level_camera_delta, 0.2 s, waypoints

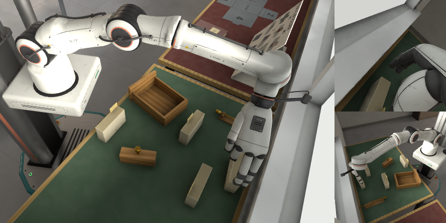R 290 674 348, 1 100 0, -33 0 -94, 136, tips 21 -15 176, 34 148 177, 9 148 178, -14 57 94, -30 55 85. Base. Camera 1567, 5 79 61, 100 -7 0

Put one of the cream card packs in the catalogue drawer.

R498516500t500500501m500500500r500500500l500500500 B500500500
